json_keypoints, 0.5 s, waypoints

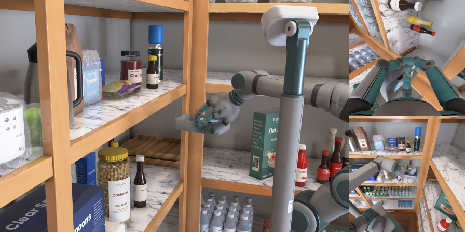R 466 93 316, 69 30 -66, 69 1 73, 0, tips 0 -8 178, 6 4 177, -11 7 179. Camera -674 841 667, 85 -47 -23, -48 -88 2
{"arm": {"points": [382.8, 56.9, 394.5, 459.0, 92.9, 308.5, 472.7, 93.0, 323.1], "thumb": [0.0, -8.2, 177.8], "index": [5.5, 4.0, 176.9], "middle": [-11.4, 6.7, 178.6]}}

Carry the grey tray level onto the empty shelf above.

{"arm": {"points": [355.5, 31.5, 552.7, 431.4, 34.1, 456.6, 461.6, 19.5, 492.6], "thumb": [0.0, 18.6, 158.7], "index": [-24.6, -14.6, 148.7], "middle": [23.7, -13.5, 148.2]}}
